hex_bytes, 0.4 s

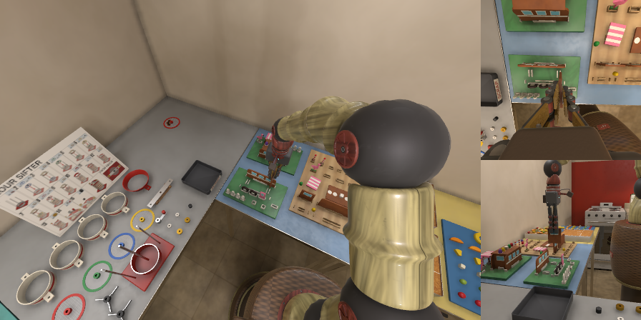R 149 741 459, 1 100 0, 92 -1 -38, 6. Base. Camera 935, 0 81 59, 100 0 0

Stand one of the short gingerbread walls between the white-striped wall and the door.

8137C1A608047F4895F25800800800
